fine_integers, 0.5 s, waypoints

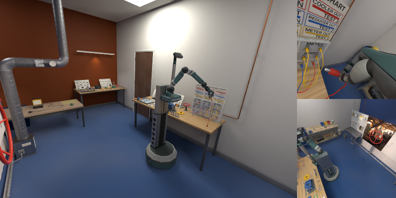R 477 449 1253, 3 15 -99, 77 62 11, 0, tips 14 35 126, 18 50 125, 6 45 63. Base. Camera 1263 -1440 1711, -73 62 -28, 63 77 5
47739,44879,125274,-13301,-27936,-2207,0,1438,3514,12578,1769,5025,12538,604,4494,6317,0,0,0

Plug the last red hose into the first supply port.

40942,43828,123185,-11426,-28714,414,0,1646,4889,12144,1934,3799,12084,603,4394,6430,10,0,1
